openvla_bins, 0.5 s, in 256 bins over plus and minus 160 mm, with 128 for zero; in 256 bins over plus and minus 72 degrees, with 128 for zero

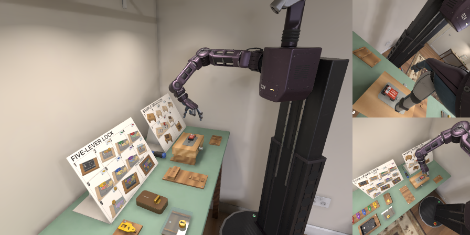R 94 0 1148, 2 93 36, 93 11 -34, 81, tips 13 -11 103, 20 88 105, 5 90 105, -8 34 55, -18 33 50. Base. Camera 652, -2 -93 -37

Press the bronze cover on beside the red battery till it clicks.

129 127 129 128 128 128 255 128 128 128 128 128 128 128 128 128 128 128 128 128 128 128 134 135 132
